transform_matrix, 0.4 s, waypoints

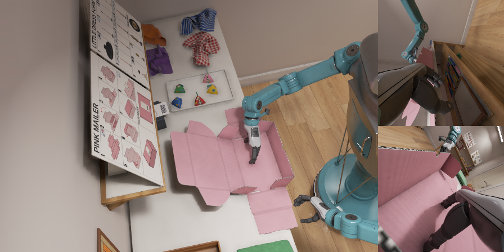R 616 -30 794, 27 4 -96, -5 100 2, 96, tips 12 -11 123, 19 101 126, 4 100 125. L 475 272 764, 65 -13 -75, -4 98 -20, 50, tips 15 -14 125, 22 -79 126, 4 -79 126. Base. Camera 821 822 2213, 3 -59 -80, -98 12 -12
right matrix: -0.961 -0.045 0.271 0.616 -0.037 0.999 0.036 -0.030 -0.272 0.025 -0.962 0.794; gripper: 0.096; thumb: 0.012 -0.011 0.123; index: 0.019 0.101 0.126; middle: 0.004 0.100 0.125
left matrix: -0.756 -0.041 0.653 0.475 -0.162 0.979 -0.127 0.272 -0.634 -0.202 -0.746 0.764; gripper: 0.050; thumb: 0.015 -0.014 0.125; index: 0.022 -0.079 0.126; middle: 0.004 -0.079 0.126
base: 0.000 0.000 0.000

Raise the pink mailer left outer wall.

right matrix: -0.965 -0.047 0.259 0.616 -0.042 0.999 0.026 -0.033 -0.260 0.014 -0.966 0.777; gripper: 0.081; thumb: 0.015 0.002 0.127; index: 0.021 0.096 0.127; middle: 0.004 0.099 0.126
left matrix: -0.694 0.105 0.712 0.515 -0.093 0.968 -0.234 0.269 -0.713 -0.229 -0.662 0.774; thumb: 0.015 -0.014 0.124; middle: 0.005 -0.080 0.126
